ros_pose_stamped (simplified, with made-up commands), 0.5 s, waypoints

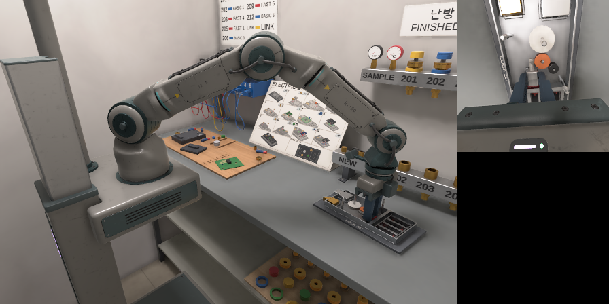R 471 -490 32, -1 1 -100, 99 -10 -1, 18. Base. Camera -220 -750 511, 57 72 -40, 77 -64 -5
pose: {position: {x: 0.4712, y: -0.4896, z: 0.0318}, orientation: {x: -0.742, y: -0.670, z: 0.000, w: 0.005}}
gripper: {position: 0.0181}
base: {forward: 0.0000, left: 0.0000, turn_left: 0.000}

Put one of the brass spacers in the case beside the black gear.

pose: {position: {x: 0.4718, y: -0.4884, z: 0.0471}, orientation: {x: -0.742, y: -0.670, z: 0.000, w: 0.005}}
gripper: {position: 0.0331}
base: {forward: -0.0001, left: 0.0000, turn_left: 0.000}
